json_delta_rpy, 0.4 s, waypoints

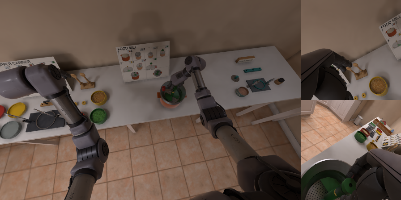R 547 -330 194, 1 -1 -100, 5 100 -1, 34, tips 15 22 124, 23 72 125, 5 71 125, -11 40 66, -27 38 59. L 601 236 462, 0 0 -100, -100 0 0, 96, tips 15 12 123, 26 -105 124, 5 -106 125, -16 -106 122, -40 -102 103. Base. Camera 215 -21 930, 38 -14 -92, -35 -94 0

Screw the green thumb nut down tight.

{"right": {"position": {"x": -0.2, "y": 1.4, "z": 3.0}, "rotation": {"roll": 0.4, "pitch": 0.2, "yaw": 25.6}, "thumb": {"thumb_x": -0.1, "thumb_y": -0.1, "thumb_z": 0.0}, "index": {"index_x": -0.3, "index_y": 0.1, "index_z": 0.0}, "ring": {"ring_x": -0.1, "ring_y": 0.0, "ring_z": 0.1}, "little": {"little_x": -0.3, "little_y": -0.1, "little_z": 0.1}}, "left": {"position": {"x": 0.3, "y": 0.1, "z": 0.5}, "rotation": {"roll": -0.1, "pitch": 0.0, "yaw": 0.0}}}
